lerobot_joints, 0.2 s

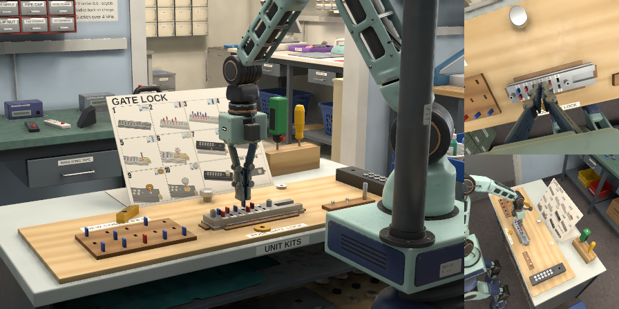R joints -39 23 -23 116 13 44 8, 430 143 957, -1 0 -100, 0 -100 0, 4. Torso joints 375. Base. Camera -841 912 1395, 84 -49 -23, -50 -86 0
{"j1.pos": -39.0, "j2.pos": 23.2, "j3.pos": -22.9, "j4.pos": 115.8, "j5.pos": 12.9, "j6.pos": 43.7, "j7.pos": 8.1, "grip.pos": 3, "t1.pos": 375.4, "forward.pos": 0.0, "left.pos": 0.0, "turn_left.pos": 0.0}

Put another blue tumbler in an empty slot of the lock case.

{"j1.pos": -38.8, "j2.pos": 23.5, "j3.pos": -22.8, "j4.pos": 116.0, "j5.pos": 13.1, "j6.pos": 43.3, "j7.pos": 7.9, "grip.pos": 0, "t1.pos": 375.4, "forward.pos": -0.1, "left.pos": 0.1, "turn_left.pos": 0.0}
